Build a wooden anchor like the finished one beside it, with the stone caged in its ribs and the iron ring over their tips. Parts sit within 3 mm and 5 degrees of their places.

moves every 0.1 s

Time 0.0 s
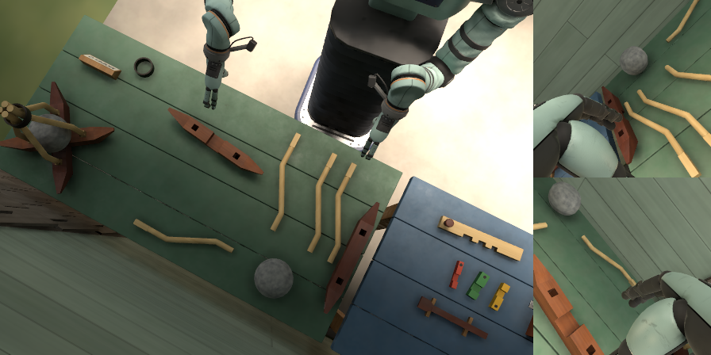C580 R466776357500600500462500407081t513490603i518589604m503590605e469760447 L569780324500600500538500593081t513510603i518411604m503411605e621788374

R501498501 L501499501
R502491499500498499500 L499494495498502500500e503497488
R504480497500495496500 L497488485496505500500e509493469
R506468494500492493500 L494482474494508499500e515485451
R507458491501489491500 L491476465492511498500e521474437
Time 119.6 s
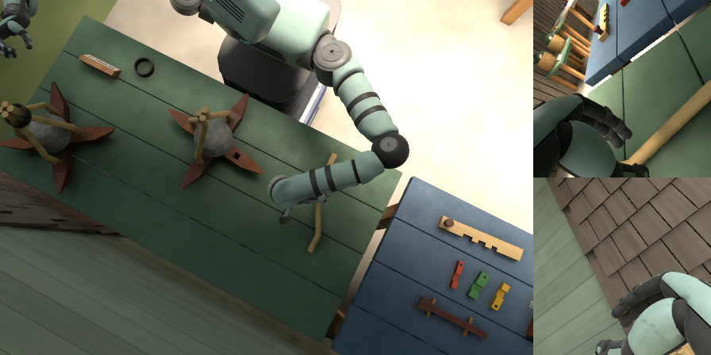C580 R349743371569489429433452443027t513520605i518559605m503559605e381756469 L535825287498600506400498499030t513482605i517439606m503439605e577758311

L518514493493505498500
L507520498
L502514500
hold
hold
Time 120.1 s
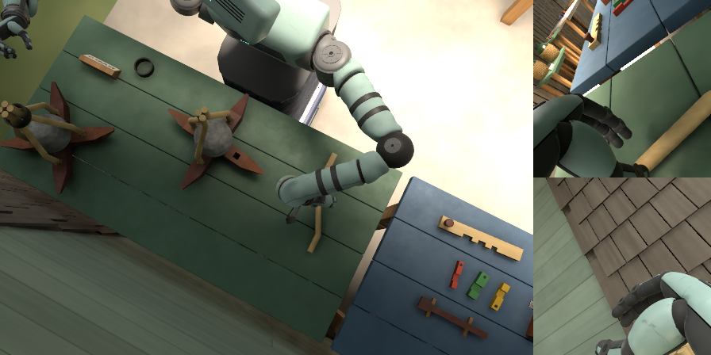C580 R348743371569489429433452443027t513520605i518559605m503559605e381756469 L540832285500600500400500503030t513482605i517439606m503439605e579761312

hold
hold
L500507500
L500515500
L501516501
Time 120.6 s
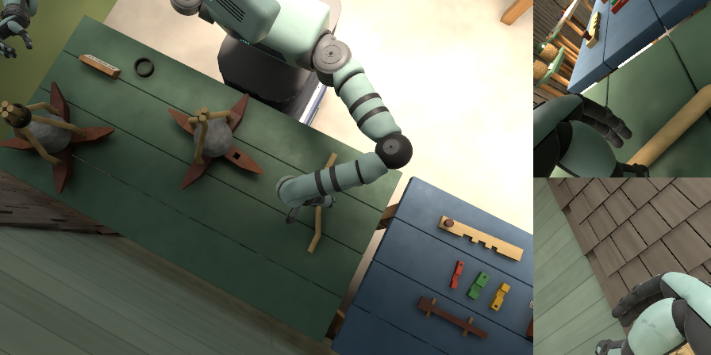C580 R349743371569489429433452443027t513520605i518559605m503559605e381756469 L539835285500600500400500503030t513482605i517439606m503439605e579763311

L501513501t500495500i500505500m500503500
L501508501t500493500i500507500m500505500
L501503501i500507500
Lt500494499i500507499m500505500
Lt500494500i500507500m500505500
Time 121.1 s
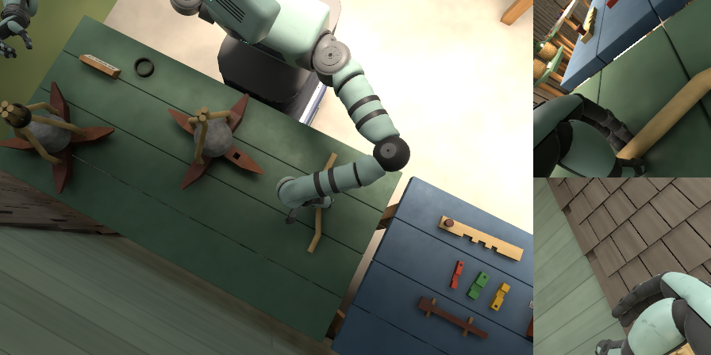C580 R349743371569489429433452443027t513520605i518559605m503559605e381756469 L540840285500600500400500503018t513476605i517446606m503444605e578765310

Li500506500m500505500
Lt500501500i500501500m500505500
Lt500496499i500505499m500501500
Lt501491497i500507498m501501499
Lt501486496i500509497m501502498
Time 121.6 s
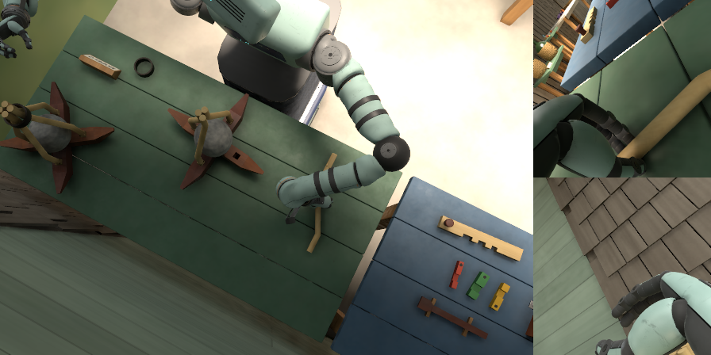C580 R349743371569489429433452443027t513520605i518559605m503559605e381756469 L540840285500600500400500503014t513475605i518449606m503448606e578765310

Lt501485496i500509497
L501497500t501487496m500503499
L501486500
L501474501
L500467502499497501500
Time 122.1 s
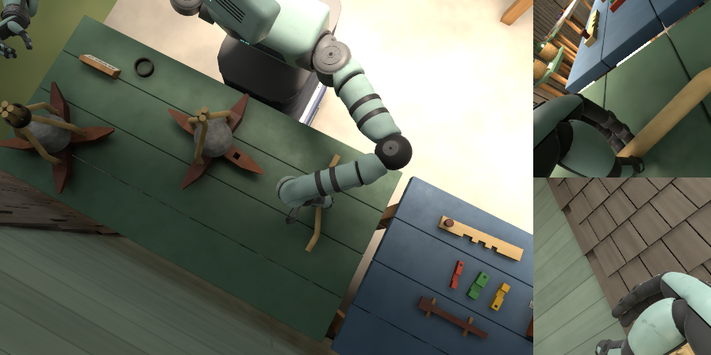C580 R349743371569489429433452443027t513520605i518559605m503559605e381756469 L540834285500600500400500503013t512474605i519449606m504447606e579762311

L500465504498494502500
L499471506497490503500
L499480507496486504500
L499484508495484505500
L500485510495483506500
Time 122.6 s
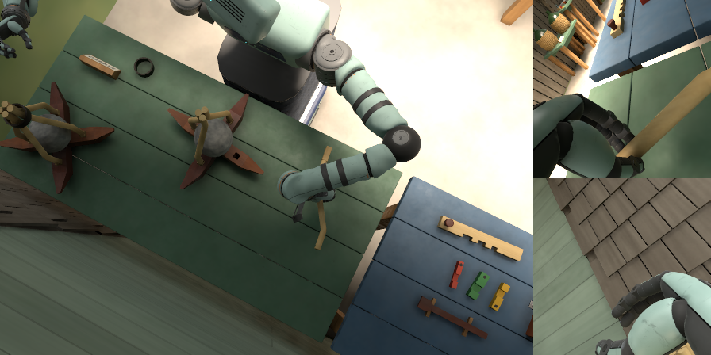C580 R349743371569489429433452443027t513520605i518559605m503559605e381756469 L538820288494599492402492482013t512474605i519449606m504447606e583757315

L501485511496483506500
L502485511496483506500t503488496m500504498
L502485512496482505500
L502486512496482505500
L502487512497483505500
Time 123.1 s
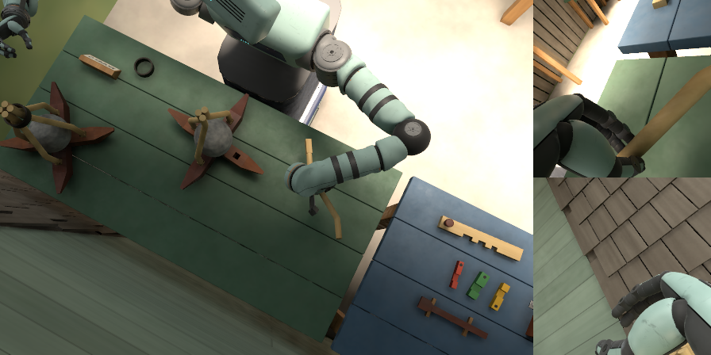C580 R349743371569489429433452443027t513520605i518559605m503559605e381756469 L538813293488598481413481455013t513474604i519449606m504448605e589757319

L502488513497483505500
L502489513497482506500
L502489513497482506500
L502490513498482505500
L502490513498482505500i499510497
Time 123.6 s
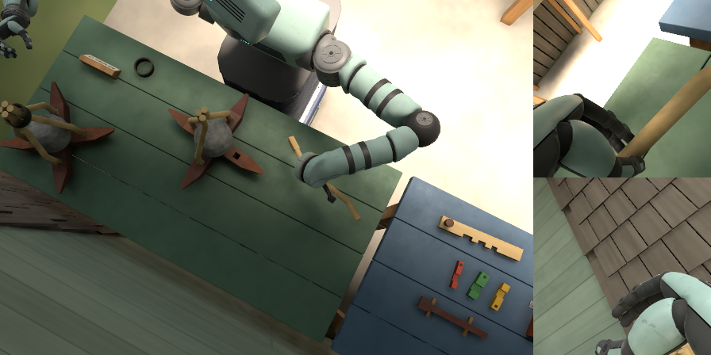C580 R349743371569489429433452443027t513520605i518559605m503559605e381756469 L539807300487594469439468428013t513474604i519449606m503448605e595757325

L502491514498483505500
L502492514499483505500
L501493514500482505500
L500494514500482504500
L500495515500482504500
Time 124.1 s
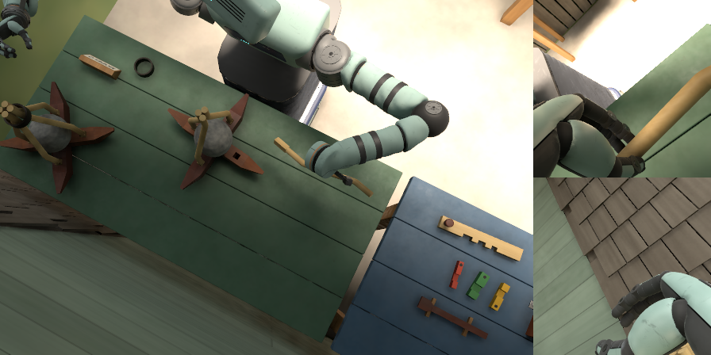C580 R349743371569489429433452443027t513520605i518559605m503559605e381756469 L539803307490592463466462414013t513474604i519449606m503448605e601756330

L500495515500482505500
L499496515501482505500
L499497514501482504500
L498498515502482504500
L496498515502482505500
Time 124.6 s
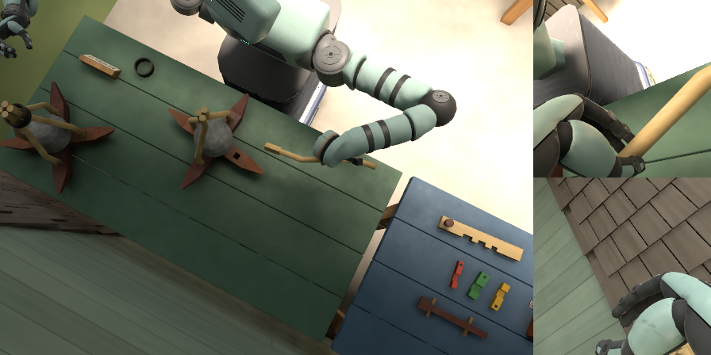C580 R349743371569489429433452443027t513520605i518559605m503559605e381756469 L538802315496592462504462408013t513474604i519449606m503448605e605755337

L496499514503482504500
L495500514504482504500
L493501514505482504500
L492501515505483504500
L491501514506483503500
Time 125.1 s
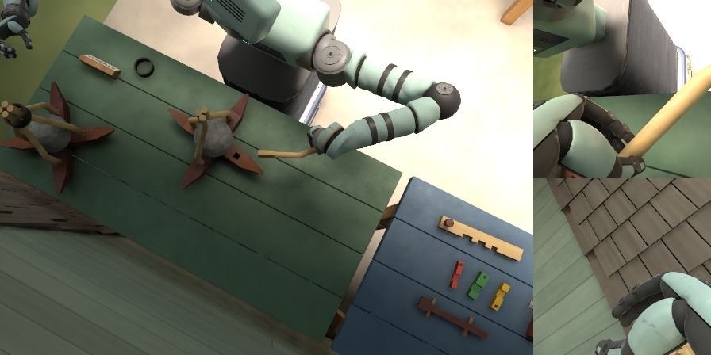C580 R349743371569489429433452443027t513520605i518559605m503559605e381756469 L535803323502595468539470413013t513474604i519449606m503448605e608755341

L489501513508483503500
L487501512510484503500
L486501512510485502500
L484500511511486501500
L483499509513487500500
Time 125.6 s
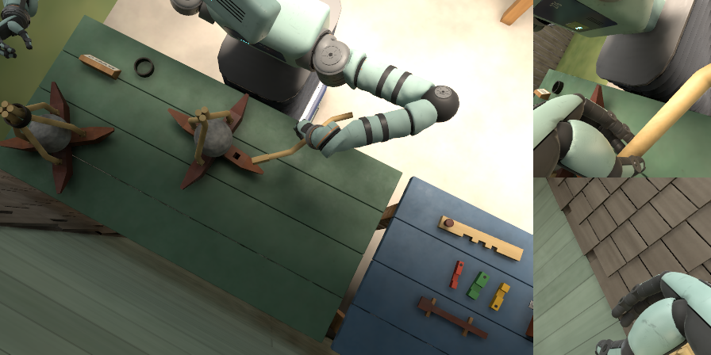C580 R349743371569489429433452443027t513520605i518559605m503559605e381756469 L527804331507599487564486425013t513474604i519449606m503448605e606755338

L481498507514488499500
L480497506514488498500
L479495505515490497500
L479493504516491496500t502488497i498511496e479500477
L479492502516492495500e477500477
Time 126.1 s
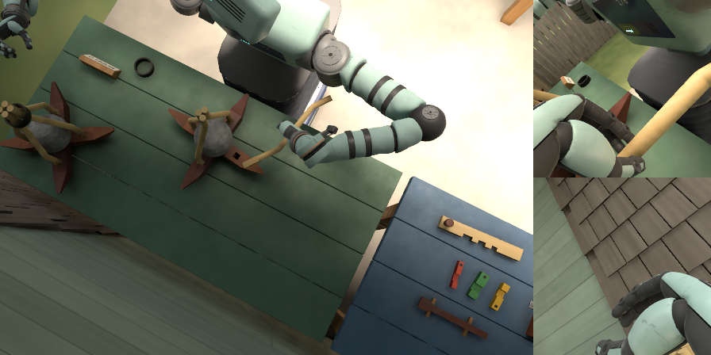C580 R349743371569489429433452443027t513520605i518559605m503559605e381756469 L516803334512598515578500437013t513474604i519449606m503448605e597757327

L479491501515494493500
L479490499515495492500
L480489498516495492500
L481488498515496491500
L482487497514497490500
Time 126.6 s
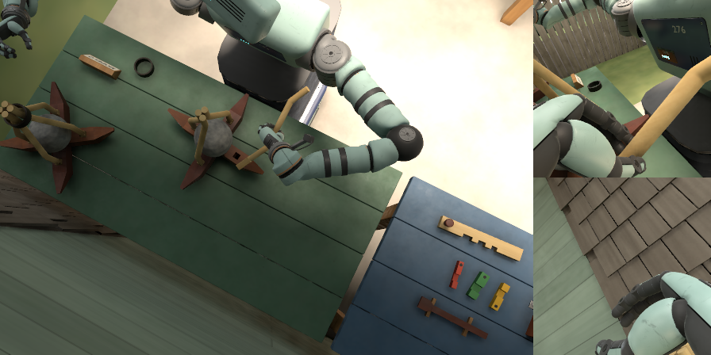C580 R349743371569489429433452443027t513520605i518559605m503559605e381756469 L504797334525585547585505448013t514475605i517449606m503449604e583759314

L482486497515498490500
L482486496515498490500
L484485495514498489500
L485484495513499488500
L486484495513499487500i500510496m500501500
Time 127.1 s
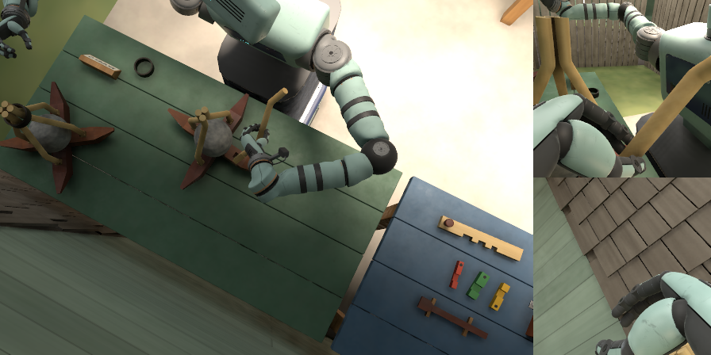C580 R349743371569489429433452443027t513520605i518559605m503559605e381756469 L494788332539561569587500451013t514475605i517449606m503449604e567761307

L487484495513499487500
L488484495512499487500
L490485496511499488500
L492493497509500491500
L494502498506500494500
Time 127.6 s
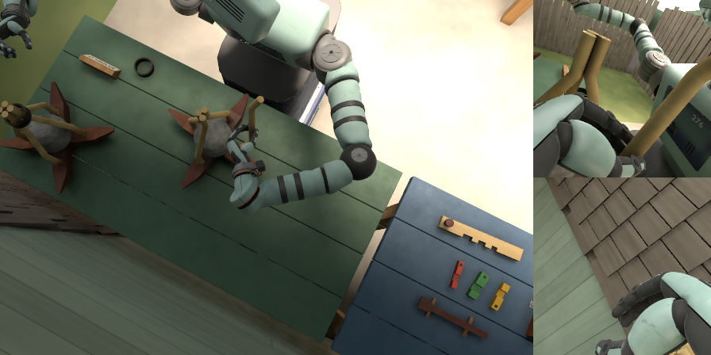C580 R348743371569489429433452443027t513520605i518559605m503559605e381756469 L488781330549536580587490451013t514474605i518449606m503448605e555762304

hold
L501500500500500499500
hold
hold
L500504501498499503500t501487496m500502499
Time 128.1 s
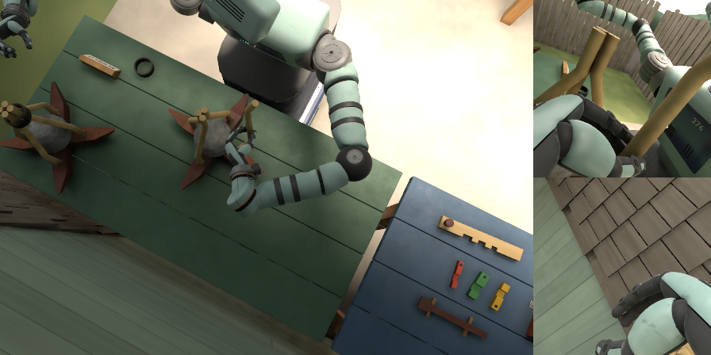C580 R349743371569489429433452443027t513520605i518559605m503559605e381756470 L486782329550531581586488451013t514474605i518449606m503448605e554763304

L499510502496499505500
L500512502496499505500
L500511501496499505500
L500510501497499504500
L501508501
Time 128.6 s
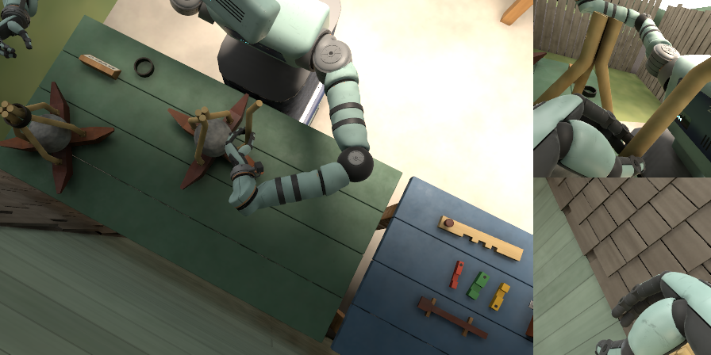C580 R349743371569489429433452443027t513520605i518559605m503559605e381756469 L485789330546540579588492453013t513474605i518449606m503448605e555765303

L503505502
L505502502
L506500502e502496501
L505500502500500499500e501496501
L499498500501500495500e492500499
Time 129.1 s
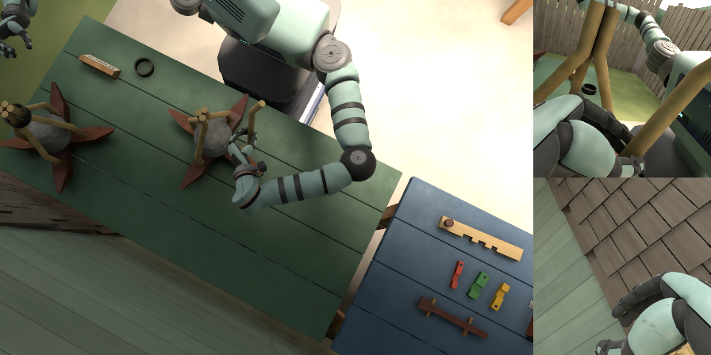C580 R349743371569489429433452443027t513520605i518559605m503559605e381756469 L487791330546540579588492453013t513474605i518449606m503448605e557764304

L492496498502500491500
L485496497502500487500
L480497497502500485500
L479499497503500485500
L479500497503500485500
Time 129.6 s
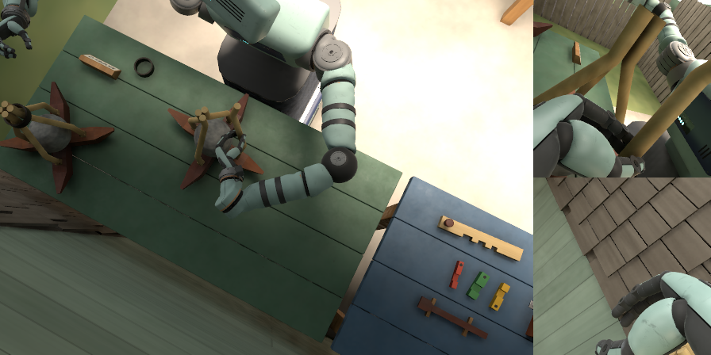C580 R348743371569489429433452443027t513520605i518559605m503559605e381755469 L479789328553526581584475453013t513474605i518449606m503448605e543764303

L479501497502500486500
L481502497502500488500
L487503498501500492500
L494502500501500496500
L499501501
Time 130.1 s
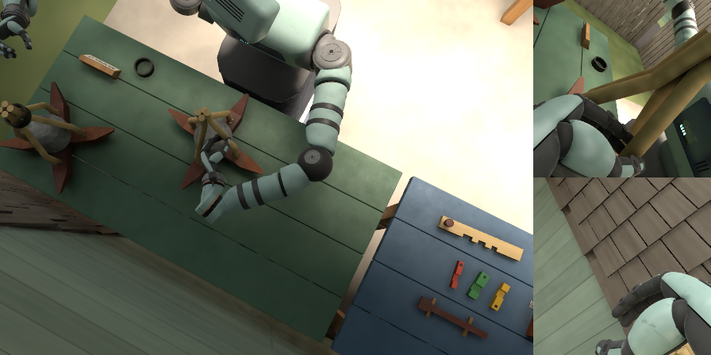C580 R348743371569489429433452443027t513520605i518559605m503559605e381755470 L469791326557511581577459451013t513474605i518449606m503448605e530766304

hold
hold
hold
hold
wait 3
L501504501
